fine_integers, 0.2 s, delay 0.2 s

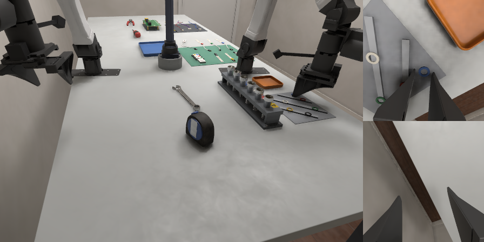R 398 -296 917, -2 4 -100, 2 100 4, 75. L 285 405 814, 0 -1 -100, -77 64 -1, 27. Camera 937 -35 1152, -83 8 -56, 8 100 2
39778,-29618,91696,-265,-31167,-697,7500,28457,40480,81407,13308,-28433,167,2710

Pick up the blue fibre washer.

39778,-29616,91696,-264,-31167,-696,7500,28343,40569,81401,13297,-28407,129,1905
